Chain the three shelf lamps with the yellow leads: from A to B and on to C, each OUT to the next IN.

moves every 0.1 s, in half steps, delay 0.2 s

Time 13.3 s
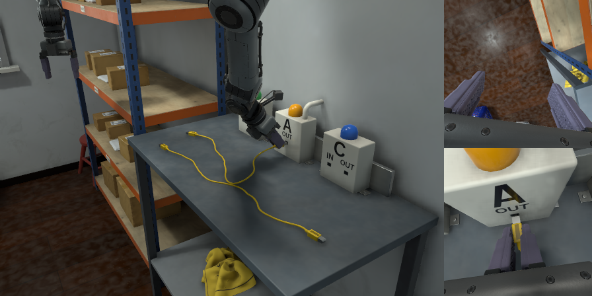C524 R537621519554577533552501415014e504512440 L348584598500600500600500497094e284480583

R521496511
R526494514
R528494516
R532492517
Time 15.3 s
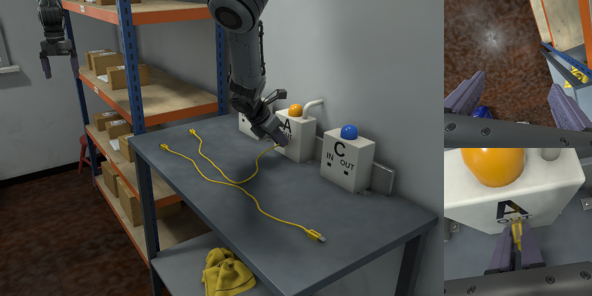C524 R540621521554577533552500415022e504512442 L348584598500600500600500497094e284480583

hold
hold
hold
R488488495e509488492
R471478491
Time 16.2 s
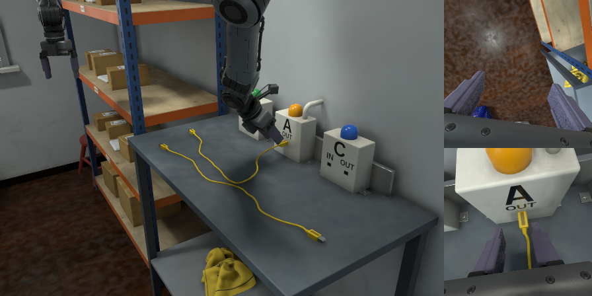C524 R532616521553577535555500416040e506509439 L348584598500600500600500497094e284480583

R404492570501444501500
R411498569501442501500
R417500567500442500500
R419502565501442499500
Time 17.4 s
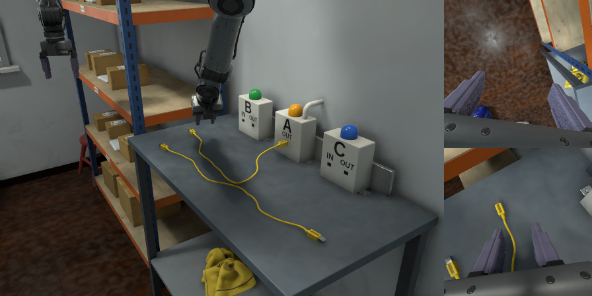C524 R476617563485576563597500523040e502508467 L348584598500600500600500497094e284480583

R473518530500484500500
R484514518
R494508508
hold
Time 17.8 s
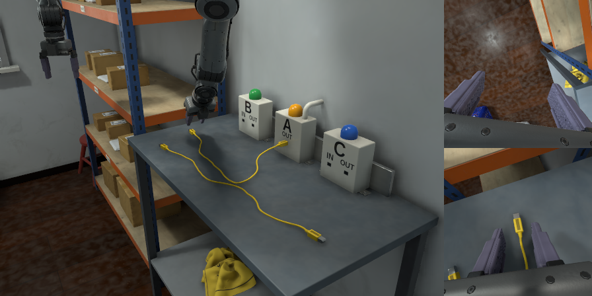C524 R468621572474576560592500540040e494511479 L348584598500600500600500497094e284480583

hold
hold
R495518507500496500500
R493536517500494500500
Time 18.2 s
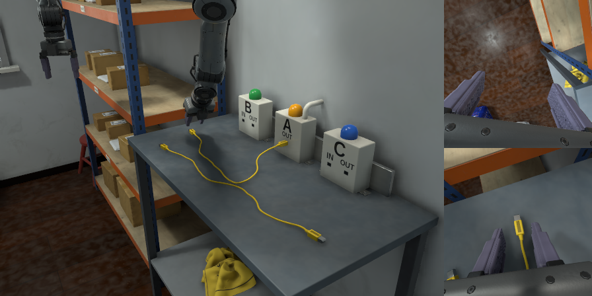C524 R468621572474576560592500539040e492512480 L348584598500600500600500497094e284480583

R491542519500494500500
R492538515 L500500500
R497528508
R498518504
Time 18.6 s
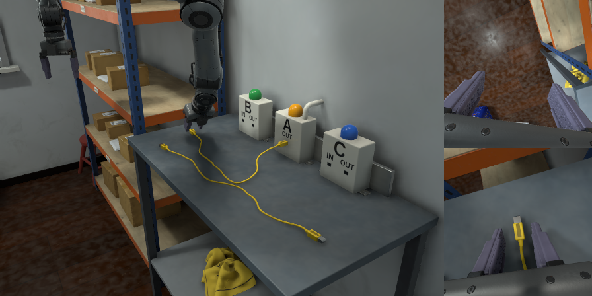C524 R466629575472576559590500543040e484516485 L348584598500600500600500497094e284480583

R500506503
hold
R501500501500500500460
hold
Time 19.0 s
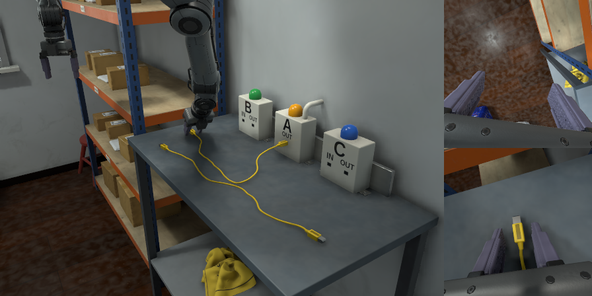C524 R465632576472576559590500543040e478520487 L348584598500600500600500497094e284480583

hold
hold
hold
hold
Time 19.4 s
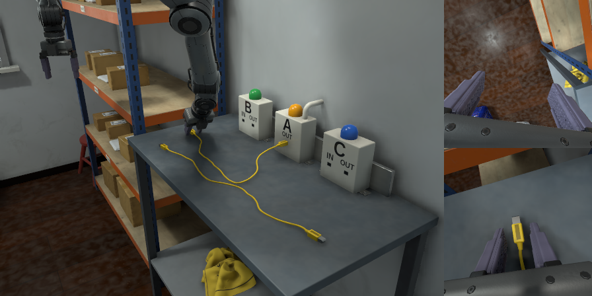C524 R466632576472576559590500543029e478520487 L348584598500600500600500497094e284480583

hold
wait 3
R501484499
R506468497500506500500
R519462494500522500500
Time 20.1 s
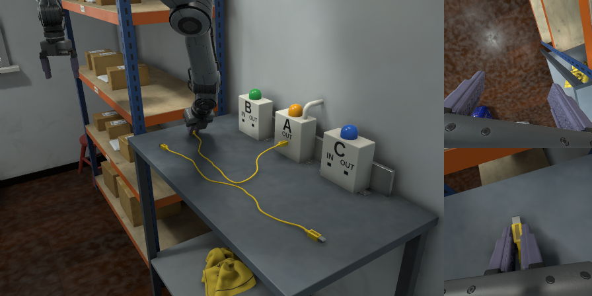C524 R466632576472576559590500543014e478520487 L348584598500600500600500497094e284480583

R525462491500536500500
R529466487500548500500
R539470486500556500500
R545478484500558500500
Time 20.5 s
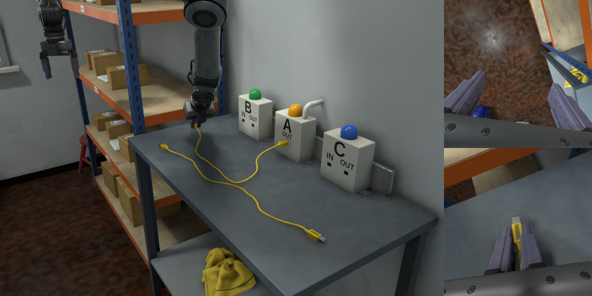C524 R469624575481576562596500529014e488515481 L348584598500600500600500497094e284480583

R545486484500558500500e507508475
R545492484500558500500
R546494485500558500500
R549498483500558500500
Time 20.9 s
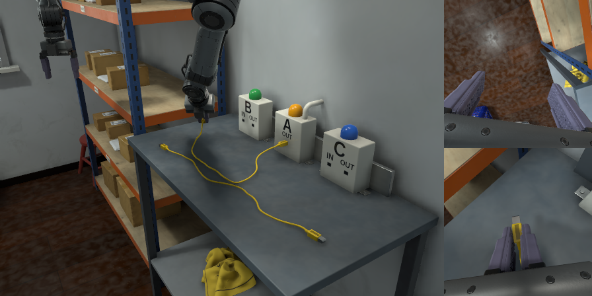C524 R478619572509576564599500486014e493516473 L348584598500600500600500497094e284480583

R549500483499558499500
R547504487499556499500
R544508490500552500500
R543510494501546499500
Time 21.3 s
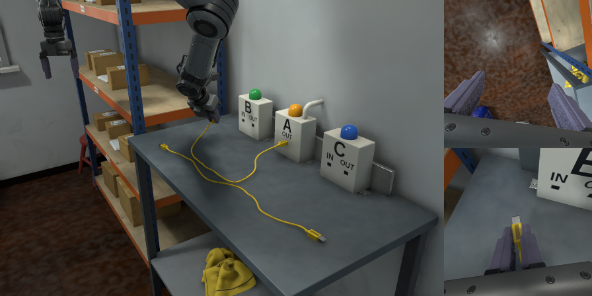C524 R489618568536576554583500445014e490520471 L348584598500600500600500497094e284480583

R538510498501540499500
R531508504500530500500
R525504507499518499500
R521502508499508499500
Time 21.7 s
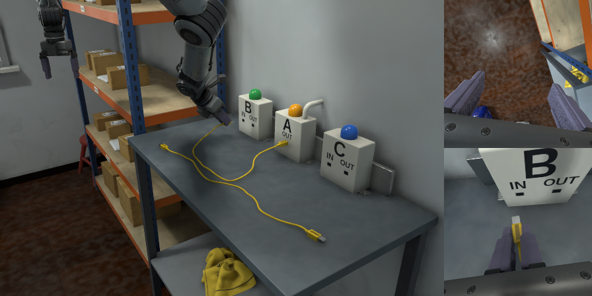C524 R498620567552576538559501419014e483525474 L348584598500600500600500497094e284481583

R515502508
R512500508
hold
R503498503
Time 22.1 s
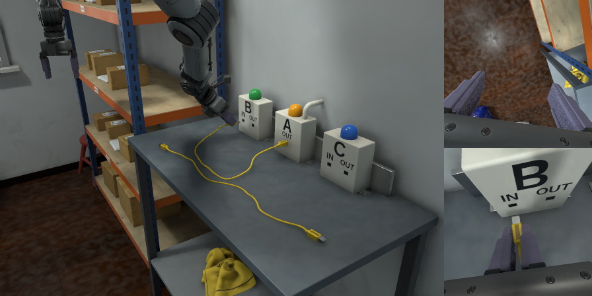C524 R503621568556576533551500414014e479525478 L348584598500600500600500497094e284480583

hold
hold
hold
R503500503
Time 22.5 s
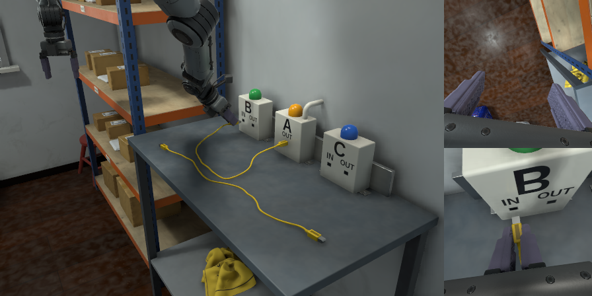C524 R504621569556576533551500414014e479525479 L348584598500600500600500497094e284480583

R508500506
R510500508
R510500508
R511500506
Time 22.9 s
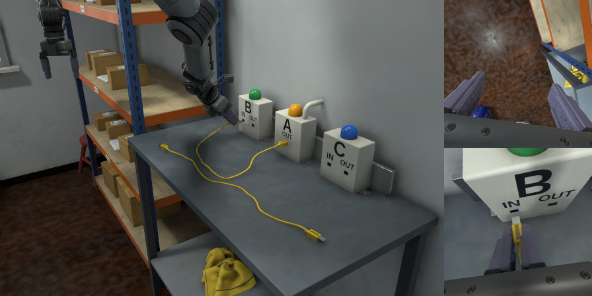C524 R505621570556576533551500414014e479525479 L348584598500600500600500497094e284480583

R512500508
R512498508
R514498509
R521496511
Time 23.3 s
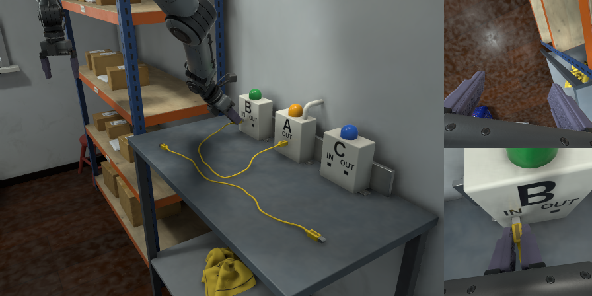C524 R507621571556576533552500414014e478524481 L348584598500600500600500497094e284480583

R525494513
R526494514
R528492516
R525492513
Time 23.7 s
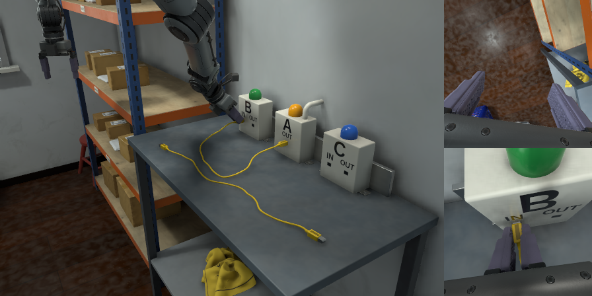C524 R509621573555577533552500414014e477523483 L347584597500600500600500497094e284480583

hold
hold
R514496506
R504500502
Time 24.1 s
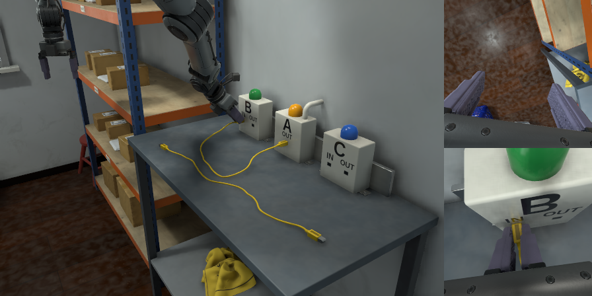C524 R509621573554577532552499415014e477523484 L347585597500600500600500497094e284480583

R499500499
R496502496
hold
hold
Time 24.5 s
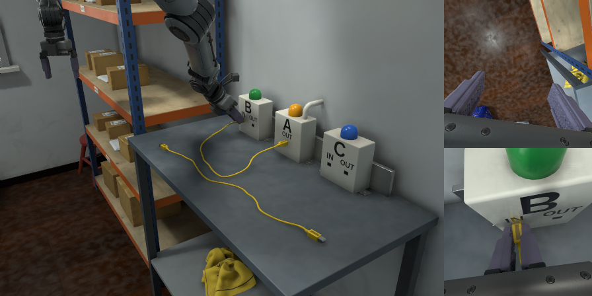C524 R509621573555576533552500414014e477523483 L348584598500600500600500497094e284480583

R497500497499502501526
R499500499
R499500499500500500500
hold
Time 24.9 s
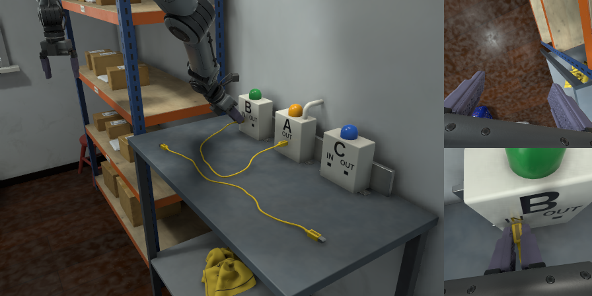C524 R509621573555576533551500414014e477523483 L348584598500600500600500497094e284480583

hold
hold
hold
hold
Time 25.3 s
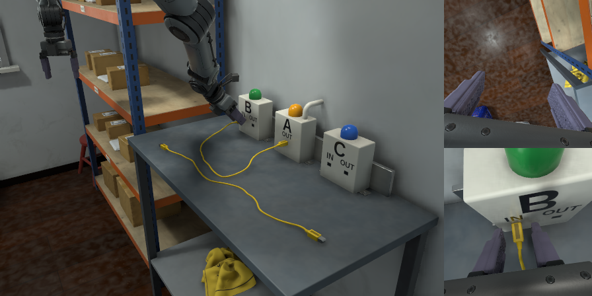C524 R509621572555576534552500414040e477523483 L348584598500600500600500497094e284480583

R489490494
R475478485
R458474471500492500500
R444474465500482500500
R437480460500466500500
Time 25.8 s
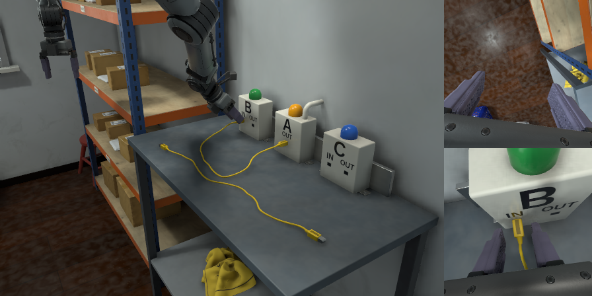C524 R506619571555576533551500414040e480524480 L348584598500600500600500497094e284480583

R435486464499452501500
R438494464499444501500
R441496467499442501500
R442498469499442501500
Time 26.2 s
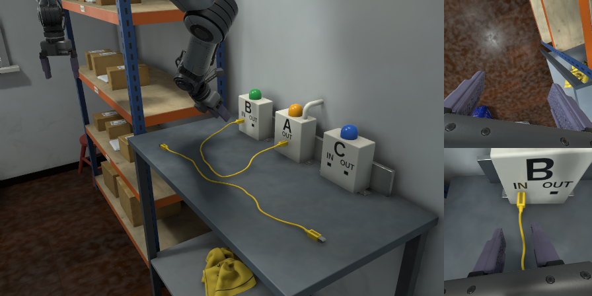C524 R493614563546577545571500429040e491521467 L348584598500600500600500497094e284480583

R443500470500442500500
R443502470500442500500
R443504470499444501500
R445504469499444501500
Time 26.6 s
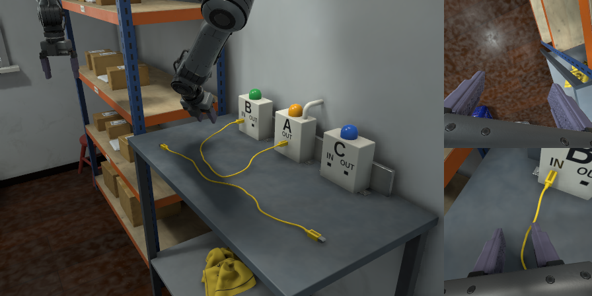C524 R480614556522577560594500466040e500514461 L348584598500600500600500497094e284480583

R444506467499442501500
R442508466499442501500
R439510466499444501500
R439512469500448500500
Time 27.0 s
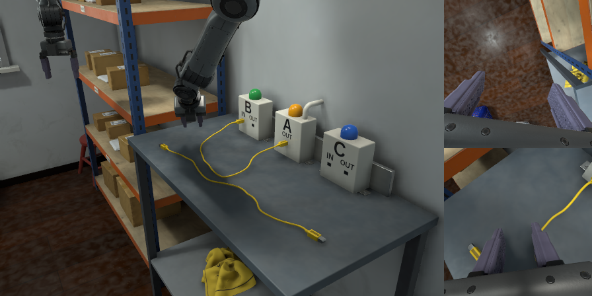C524 R467614549495578563600500509040e504508459 L348584598500600500600500497094e284480583

R443516473500454500500
R452518479499462501500
R460518488499470501500e489510518
R470518497500482500500e487518509
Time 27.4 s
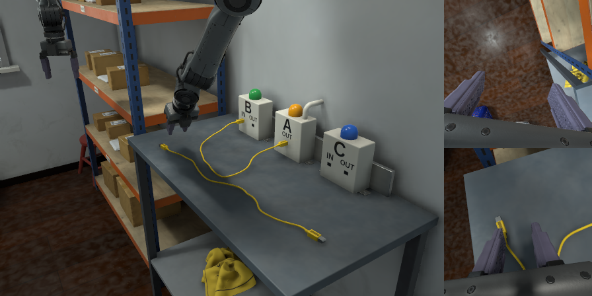C524 R454617542471578556589500546040e504506462 L348584598500600500600500497094e284480583

R480516502500492500500e487518504
R491510502e491510502
Re497504500
hold
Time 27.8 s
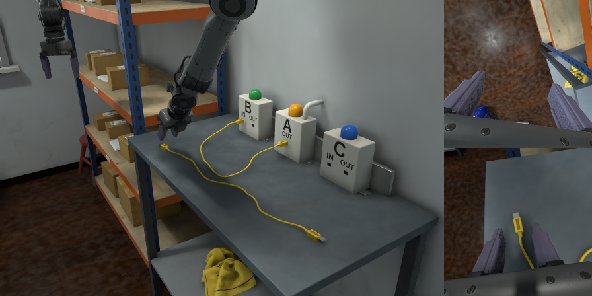C524 R447621540463578550580500559040e502509464 L348584598500600500600500497094e284480583

hold
R494518508500498500500
R489536515500494500500
R485540516500494500500
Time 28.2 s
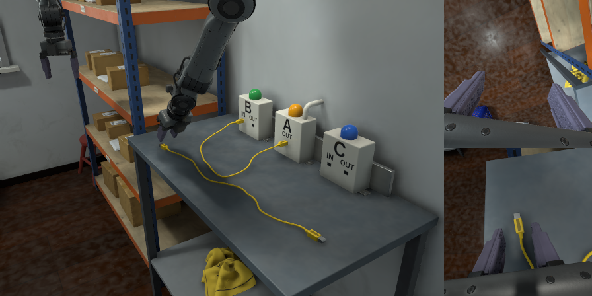C524 R447622540463578550580500560040e501510464 L348584598500600500600500497094e284480583

R489536512
R494528508500498500500
R496518504
R499508501
